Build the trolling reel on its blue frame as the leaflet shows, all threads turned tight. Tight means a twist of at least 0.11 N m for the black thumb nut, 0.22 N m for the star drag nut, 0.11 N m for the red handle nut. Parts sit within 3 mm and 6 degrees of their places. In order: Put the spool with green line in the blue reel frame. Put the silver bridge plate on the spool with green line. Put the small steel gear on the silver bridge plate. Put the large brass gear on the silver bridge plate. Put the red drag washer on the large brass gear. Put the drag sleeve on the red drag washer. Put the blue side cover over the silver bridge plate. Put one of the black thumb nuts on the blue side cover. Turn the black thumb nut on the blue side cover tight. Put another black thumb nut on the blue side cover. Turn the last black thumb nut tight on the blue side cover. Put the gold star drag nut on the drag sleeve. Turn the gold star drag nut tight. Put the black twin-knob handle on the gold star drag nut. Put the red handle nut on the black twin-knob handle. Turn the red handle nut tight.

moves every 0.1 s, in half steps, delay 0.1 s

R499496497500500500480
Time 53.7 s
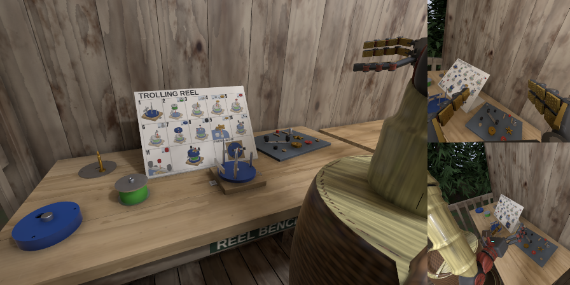C522 R607498409424507565559466573132e616403336

R481498497498498499500
R456498497496494498500
R428496500493492496500
R404494506489490494500
R393492509489488492500
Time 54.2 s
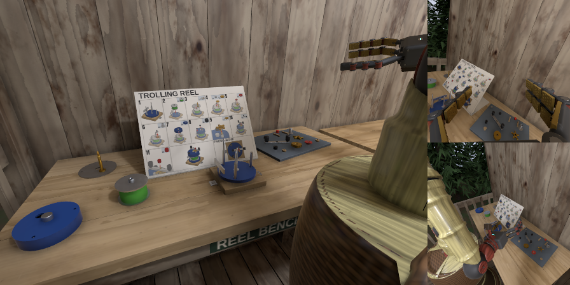C522 R592498410421512560554469578117e607400335

R392492511490488493500
R395494510490488493500
R397498506490486493500
R396500504490486493500
R393502502490488493500
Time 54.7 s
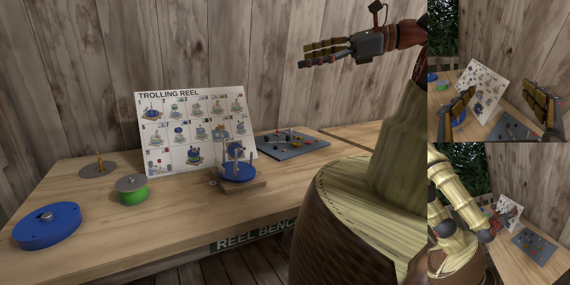C522 R563498414415524548542474587112e592395331

R392506499491488491500
R395510494491488491500
R396514490491488491500
R397516489491488491500
R397522484491488491500
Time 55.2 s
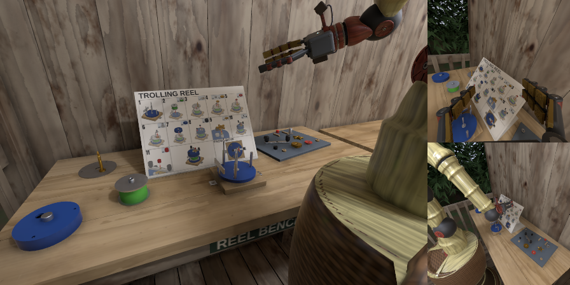C522 R534502413413535535529479593112e584394328

R399526481491488491500
R402530475491488491500
R404532472494488490500
R406536468494488490500
R410540466494488490500
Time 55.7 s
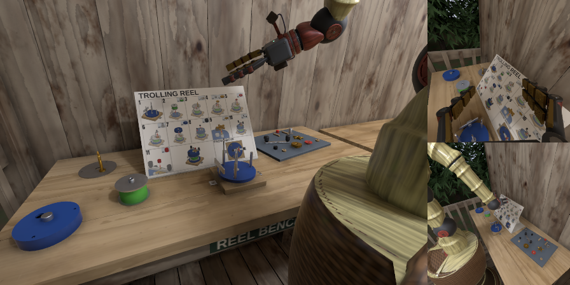C522 R506512407414546522516484597112e577395333

R413544463492486489500
R414548461492486489500
R419552457494488490500
R422554454494488490500
R427554450494488490500
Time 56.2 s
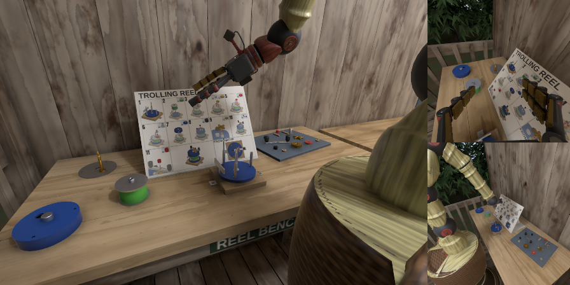C522 R483526397417555508503490599112e566399342

R428558448495488488500
R432562448495486488500
R436562446495486488500
R439564445497488489500
R443568445497488489500
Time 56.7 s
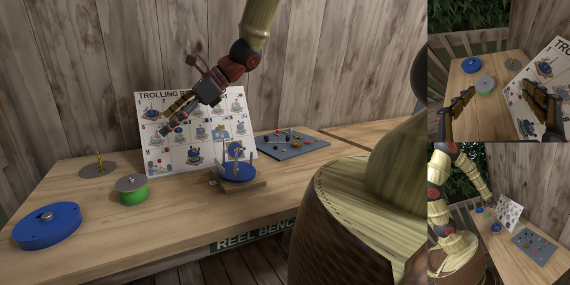C522 R463543383424565496490495599112e549406348

R448568445497488489500
R453568448497488489500e423540522
R463562455496490491500
R472550467498492492500
R484536478500494496500
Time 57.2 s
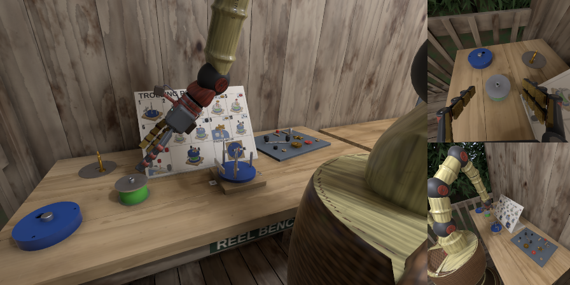C522 R451561371432572486480500598112e531416352

R494520490501496498500
R499508497
R501502498
hold
hold
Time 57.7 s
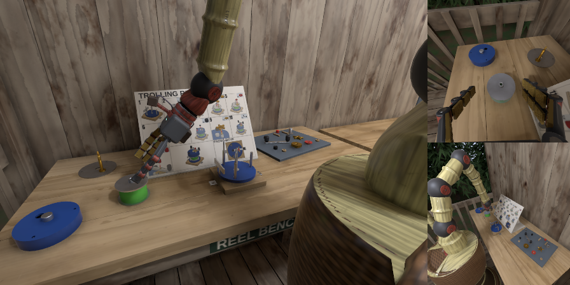C522 R449565369433572485478499598112e528419353

hold
hold
hold
R504494500
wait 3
R490510502498500499500
R478524507
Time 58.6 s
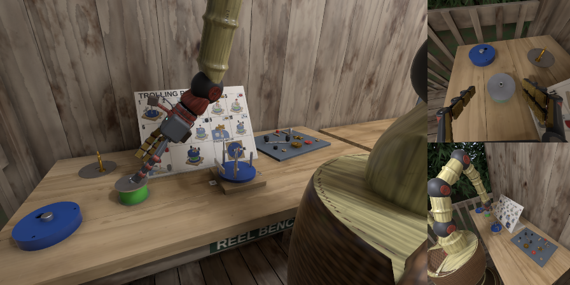C522 R449565369433572485478500598112e527419354

R478534504
R485534499500502500464
R490528497
R495522497
R496510498
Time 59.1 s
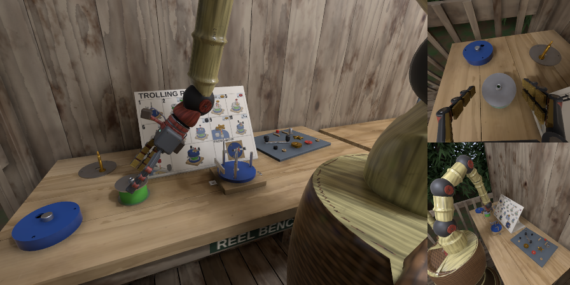C522 R444574370433573485479501598112e521427357

hold
hold
hold
hold
hold
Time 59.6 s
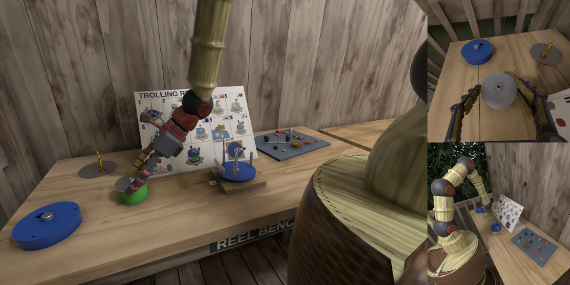C522 R443575370433573485479501598087e520427357

R504474500
R509450500
R528424508502498501500
R550414513
R571418520499496502500
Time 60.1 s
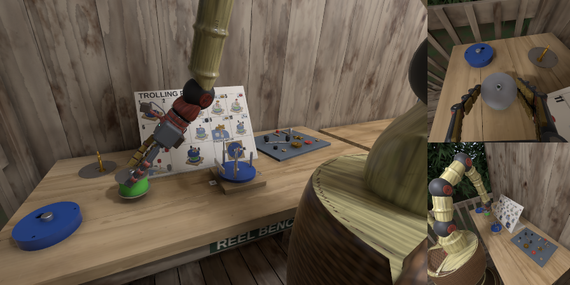C522 R447564371433573485478500598086e530417353

R585432523
R592444526
R594450527498498499500
R597454526498496499500
R600460526
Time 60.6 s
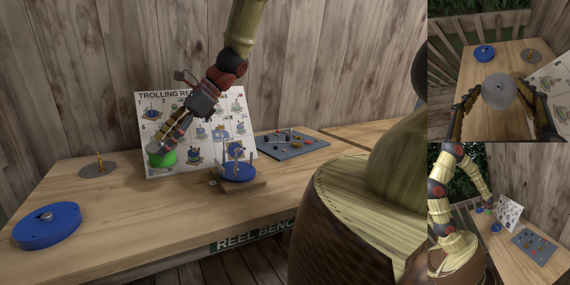C522 R471548377433572483476500597086e550405350

R601464527
R603466528501498498500
R603468528501496498500
R602470529
R600476528498498499500
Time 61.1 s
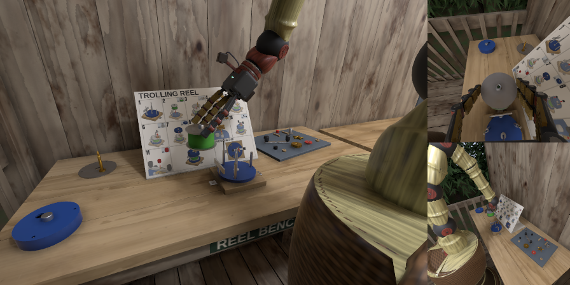C522 R498539384434573482474500597086e567399347

R597480526498496499500
R582486521
R561492517
R538498509
R520502504
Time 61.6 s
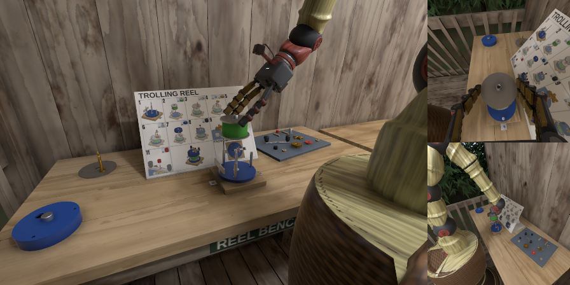C522 R519536390434573481473501596086e575398348

R509502500
R505500498
hold
hold
R501496498
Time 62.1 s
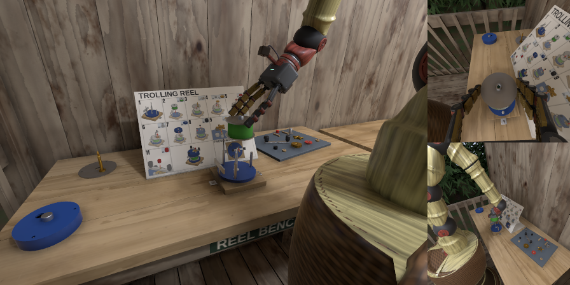C522 R521537390434573481473501596086e575398349

hold
hold
hold
R501496498
R499496497
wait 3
R498508499
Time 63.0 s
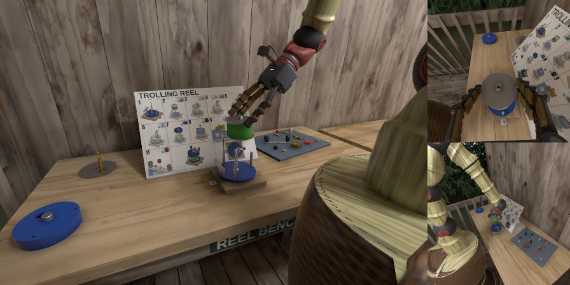C522 R521537390434573481473501596086e575398349

R495518502501500498500
R494516503
R496508503
R499502497
R502498496
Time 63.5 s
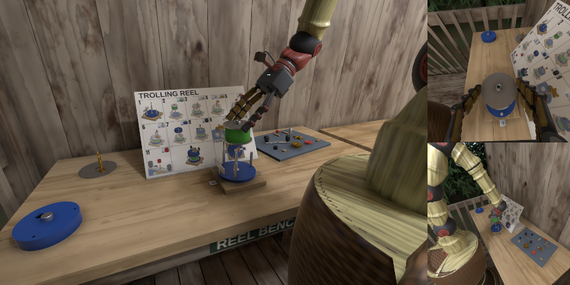C522 R519541391435573481473501596086e574400352

hold
hold
hold
R503512499
R503526499
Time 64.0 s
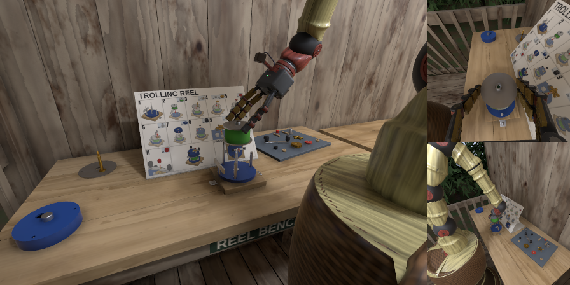C522 R519542391435574481473501596086e573400354

R503526499
R503518499
R504514497
R502512496
hold
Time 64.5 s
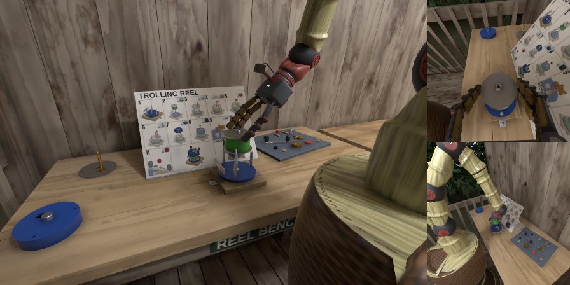C522 R519549391435573481473501596086e572404359

hold
hold
R502516496
R502534496
R503544499
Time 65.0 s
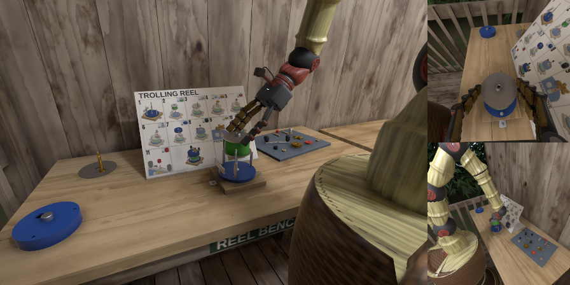C522 R519553391435573481473500596086e572406363

R504544497
R502544496
R502540496
R502530496
R502520496
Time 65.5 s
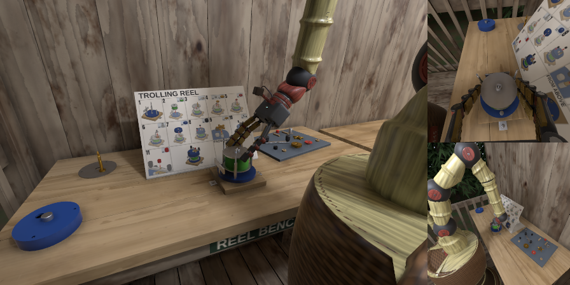C522 R519565391434573481473501596086e570414373

R502508496
hold
hold
R502498496
R502500496
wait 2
R502500496498500499514
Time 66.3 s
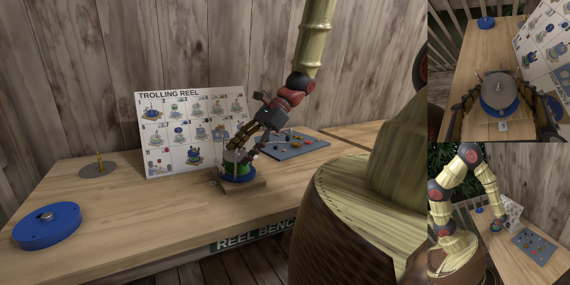C522 R519566391435573481473501596086e570416374

hold
hold
hold
hold
hold
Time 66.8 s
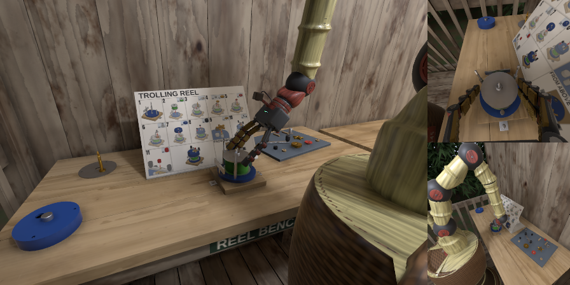C522 R520567391435573480473502596100e570416374

hold
hold
R501484498
R501456498
R499430497501500498460
R496414495501500498460
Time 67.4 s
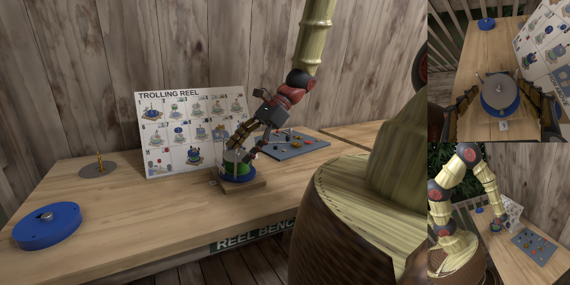C522 R520561391435573481473502596100e571410367

R476416485503500495460
R446428474503502490500
R418446463503502486500
R404462458503502486460
R401472461505504487460
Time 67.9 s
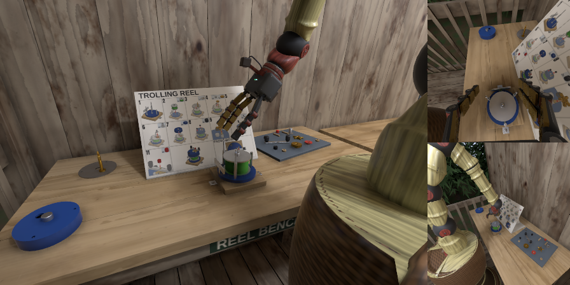C522 R506543385442580484475501597089e566397344

R400478467505504487460
R400484472503504486464
R399490478503504486500
R396494483502504488500
R393496489502504488500
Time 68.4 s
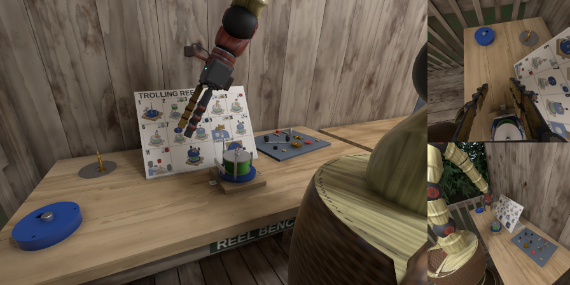C522 R478539377455589489479501598044e553396338

R394498496505502487500
R394502500505502487500
R395506506502504488500
R396510513502506488500
R398514521503504486500
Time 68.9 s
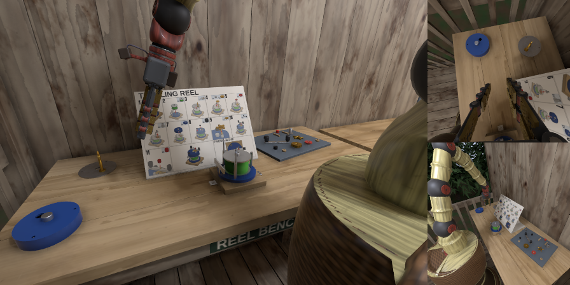C522 R448541378469595493482501598040e532404342

R402516527503504486500
R405520534503504486500
R406524541505504487500
R412530546505504487500
R418534552502504488500
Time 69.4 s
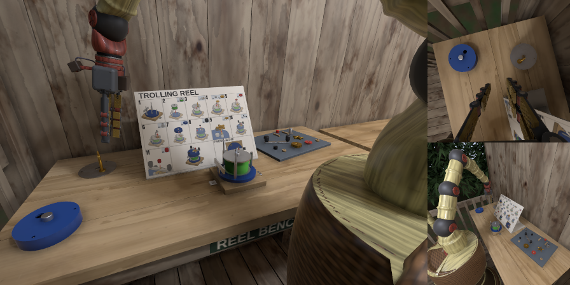C522 R420547388484599497486501599040e508423349

R427542556502504488500
R435548558504504488500
R451552549504502488500
R470548536503502490500
R486538522503502495500
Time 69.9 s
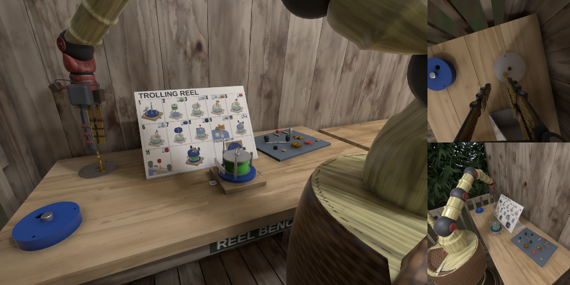C522 R403560403498600499489501599040e490452358

R497522510
R504510502502500501500
hold
R503500499
R501498498500500500500
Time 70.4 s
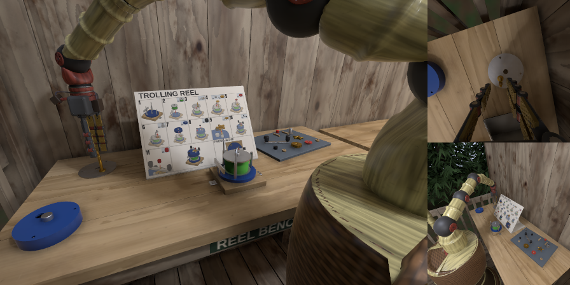C522 R401566405500600500490500599040e488457359

R503498499
hold
hold
hold
hold
R505494498
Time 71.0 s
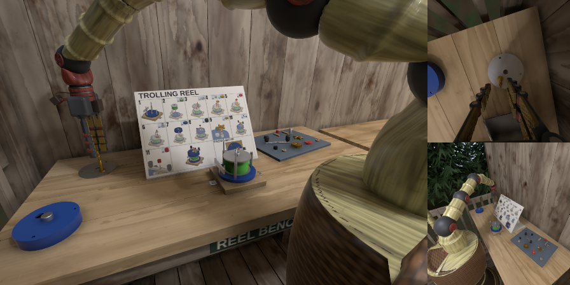C522 R401566405500600500490500599040e488457359

hold
R504494500
hold
hold
R509514505
R513530509500502500500
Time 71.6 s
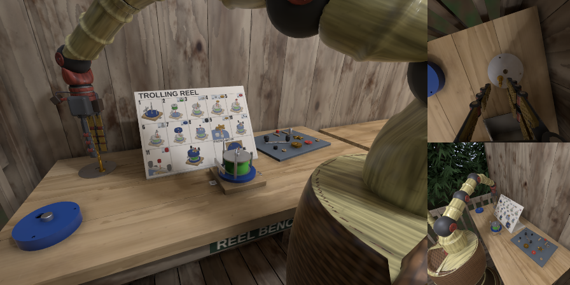C522 R402567405500600500490500599040e488457359

R512540507
R508534502
R505524498
R503510499
R503502499
